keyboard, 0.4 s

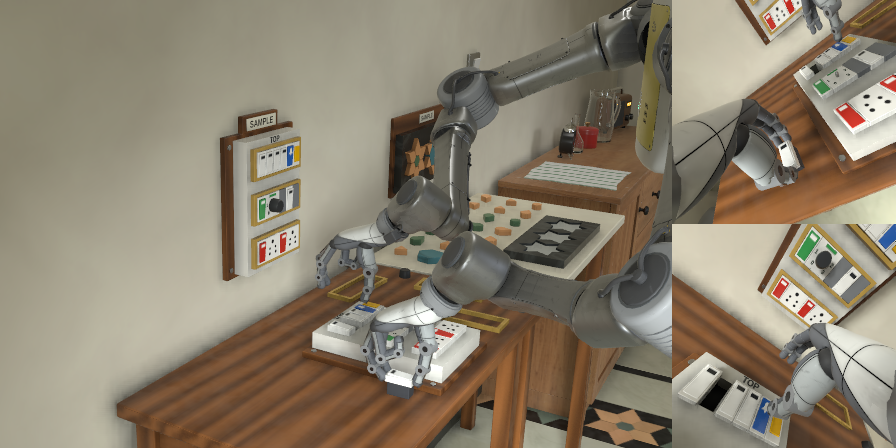R 27 561 1433, -14 99 8, -85 -17 49, 69, tips 12 8 135, 26 93 136, 7 93 135, -11 44 71. L 112 592 1156, 0 100 0, 90 0 -44, 39, tips 14 -21 134, 26 -76 135, 7 -76 135, -11 -46 61. Camera 647, 1 29 96, 100 -2 0

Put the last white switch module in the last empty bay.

R> d1 r2 x1 L> d1 r1 x15
